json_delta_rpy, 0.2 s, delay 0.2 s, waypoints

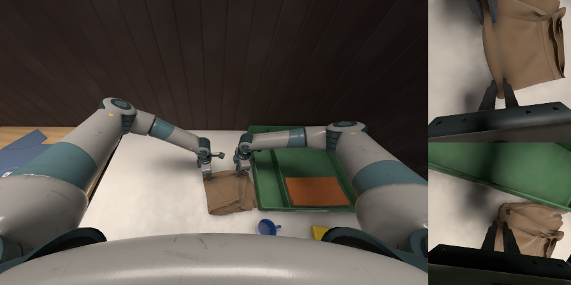R 467 -141 19, -17 5 -98, -98 -12 16, 17. L 445 29 21, -16 -9 -98, -98 -10 17, 19. Base. Head 0 54. Camera 128 -1 815, 58 0 -82, 0 -100 0

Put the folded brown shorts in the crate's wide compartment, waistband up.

{"right": {"position": {"x": -0.4, "y": -0.4, "z": -2.3}, "rotation": {"roll": 0.3, "pitch": -0.3, "yaw": -0.1}, "grip": 0.07}, "left": {"position": {"x": -0.9, "y": 0.1, "z": -2.2}, "rotation": {"roll": -0.1, "pitch": -0.6, "yaw": 0.1}, "grip": 0.08}, "base": {"forward": 0.0, "left": -0.1, "turn_left": 0.0}}
